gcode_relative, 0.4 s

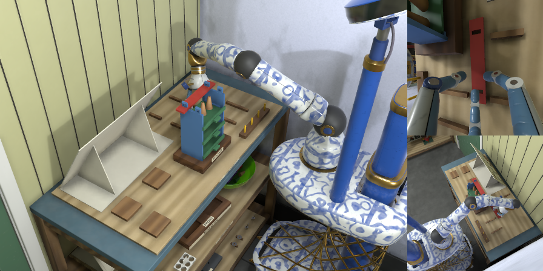R 570 20 57, -31 33 -89, 76 -47 -44, 37, tips 0 -27 147, 23 13 147, -23 13 147. Base. Camera -275 1302 1290, 41 -63 -67, -84 -55 0

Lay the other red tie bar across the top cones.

G91 G1 X-3.2 Y22.4 Z4.1 A-2.5 B1.3 C-23.7 S53.1
M100 (thumb) 0.0 -2.0 0.0
M100 (index) 1.8 1.2 0.0
M100 (middle) -1.8 1.1 0.0
